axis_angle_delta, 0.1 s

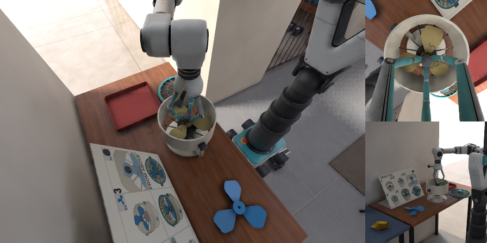R 498 -120 914, 0 -1 -100, 20 -98 1, 25, tips 0 -18 198, 18 10 199, -15 9 198. Camera 680 168 1414, -26 -47 -84, -86 51 -2

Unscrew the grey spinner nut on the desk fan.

position: 0.1 0.1 0.0; rotation: 0.01 0.01 1.00 34.0; gripper: 1.0; thumb: 0.1 0.9 -0.3; index: -1.7 -1.4 -0.6; middle: 1.4 -0.4 -0.5
